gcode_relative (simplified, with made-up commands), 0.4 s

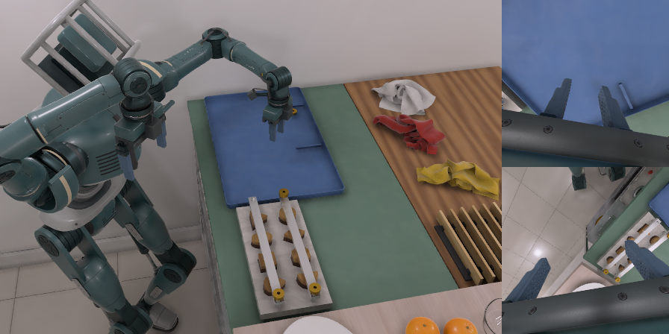R 325 -136 443, 0 0 -100, 0 100 0, 110. L 386 427 130, 1 0 -100, 7 100 0, 41. Base. Camera 940 -816 1239, -34 65 -68, 88 47 0

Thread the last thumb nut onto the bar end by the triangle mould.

T2 G91 G1 X-17.8 Y83.7 Z-0.2 A-0.3 B0.4 C30.6 S41.0
